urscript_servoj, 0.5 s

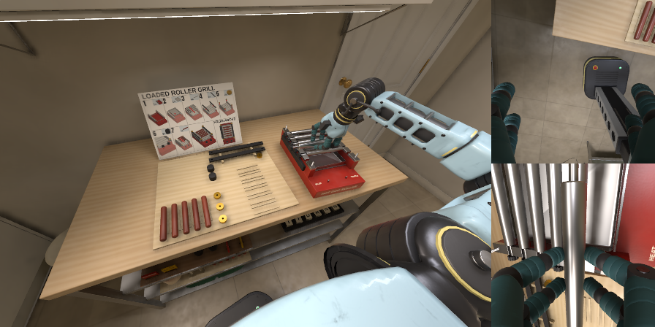R joints 103 102 -94 110 -96 80 22, 419 -513 176, 34 -7 -94, -91 23 -35, 16, tips 19 -15 130, 19 18 131, -19 18 131, -19 -15 131. L joints 6 126 23 105 134 -104 117, 349 339 388, 0 0 -100, 0 -100 0, 112, tips 19 66 131, 19 -66 131, -19 -66 131, -19 66 131. Torso joints 717. Base. Head -28 46. Camera 123 -39 559, 61 -33 -72, -48 -88 0
servoj([1.7917, 1.7835, -1.6414, 1.9176, -1.6834, 1.3876, 0.3778]) # right
rq_move(218) # right
set_thumb([0.019, -0.015, 0.130]) # right
set_index([0.019, 0.018, 0.131]) # right
set_middle([-0.019, 0.018, 0.131]) # right
set_ring([-0.019, -0.015, 0.131]) # right
servoj([0.1035, 2.1984, 0.3982, 1.8384, 2.3363, -1.8114, 2.0344]) # left
rq_move(0) # left
set_thumb([0.019, 0.066, 0.131]) # left
set_index([0.019, -0.066, 0.131]) # left
set_middle([-0.019, -0.066, 0.131]) # left
set_ring([-0.019, 0.066, 0.131]) # left
set_torso([0.717])
set_base([0.000, 0.000, 0.0000])
set_head([-0.4951, 0.7990])

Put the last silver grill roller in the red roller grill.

servoj([1.8329, 1.9752, -1.7132, 1.9132, -1.7230, 1.2638, 0.2099]) # right
rq_move(253) # right
set_thumb([0.019, -0.006, 0.127]) # right
set_index([0.019, 0.002, 0.124]) # right
set_middle([-0.019, 0.001, 0.124]) # right
set_ring([-0.019, -0.001, 0.125]) # right
servoj([0.1011, 2.1991, 0.3979, 1.8383, 2.3345, -1.8093, 2.0336]) # left
